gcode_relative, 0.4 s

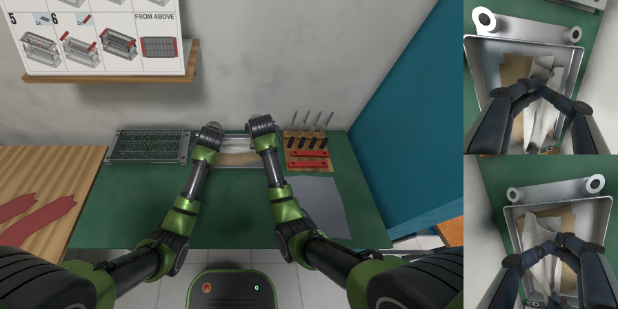R 666 -98 872, 18 0 -98, -98 1 -18, 0, tips 0 13 137, 12 22 145, -12 17 144. L 655 68 860, 27 0 -96, 96 0 27, 0, tips 0 5 141, 12 -7 144, -12 -6 145. Base. Head 0 55. Camera 106 0 1573, 57 0 -82, 0 -100 0

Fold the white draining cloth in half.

T1 G91 G1 X-12.1 Y-0.1 Z-13.6
T2 G91 G1 X-12.2 Y-0.1 Z-9.3
